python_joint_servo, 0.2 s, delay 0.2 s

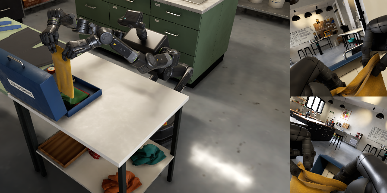R joints 144 18 -80 38 107 -56 5, 784 -91 316, 34 46 -82, 81 30 50, 0, tips 16 38 126, 24 53 126, 6 50 127, -10 43 56, -22 42 51. L joints 131 5 -45 44 61 -63 24, 784 -7 302, 37 -47 -80, -84 19 -50, 0, tips 13 -38 125, 26 -48 125, 5 -51 125, -10 -43 56, -22 -42 51. Torso joints 52. Base. Camera 1582 1031 1044, -65 -45 -61, -59 81 3
right.servo_j([2.512, 0.314, -1.402, 0.665, 1.875, -0.970, 0.085])
right.gripper.move(0.000)
right.move_thumb(0.016, 0.038, 0.126)
right.move_index(0.024, 0.053, 0.126)
right.move_middle(0.006, 0.050, 0.127)
right.move_ring(-0.010, 0.043, 0.056)
right.move_little(-0.022, 0.042, 0.051)
left.servo_j([2.286, 0.087, -0.789, 0.773, 1.057, -1.108, 0.423])
left.gripper.move(0.000)
left.move_thumb(0.013, -0.038, 0.125)
left.move_index(0.026, -0.048, 0.125)
left.move_middle(0.005, -0.051, 0.125)
left.move_ring(-0.010, -0.043, 0.056)
left.move_little(-0.022, -0.042, 0.051)
torso.move(0.052)
base.move(0.000, 0.000, 0.000)

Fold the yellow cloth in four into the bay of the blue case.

right.servo_j([2.471, 0.291, -1.373, 0.610, 1.875, -0.920, 0.015])
right.move_thumb(0.017, 0.061, 0.118)
right.move_index(0.021, 0.042, 0.122)
right.move_middle(0.005, 0.038, 0.121)
right.move_little(-0.022, 0.041, 0.051)
left.servo_j([2.258, 0.075, -0.780, 0.733, 1.049, -1.025, 0.374])
left.move_thumb(0.017, -0.064, 0.115)
left.move_index(0.021, -0.038, 0.121)
left.move_middle(0.006, -0.040, 0.119)
left.move_ring(-0.011, -0.044, 0.055)
left.move_little(-0.021, -0.041, 0.051)
